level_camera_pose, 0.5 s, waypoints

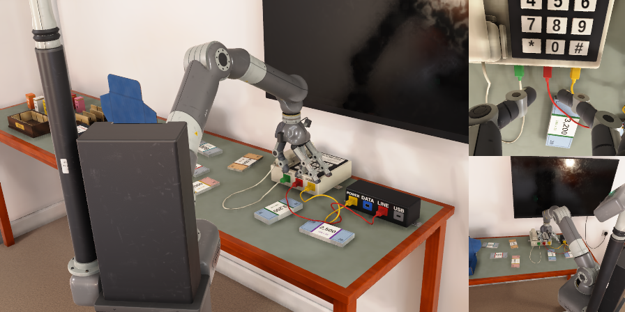R 148 809 1742, 0 100 3, 71 2 -70, 30, tips 0 -28 175, 30 125 156, 0 26 178, -30 125 156. Base. Camera 905, -2 40 92, 100 5 0
R537702685500600503571502430030t500500500i500500500m500500500r500500500 B500500500

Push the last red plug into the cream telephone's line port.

R531684679500600500571500430030t500499500m500499500
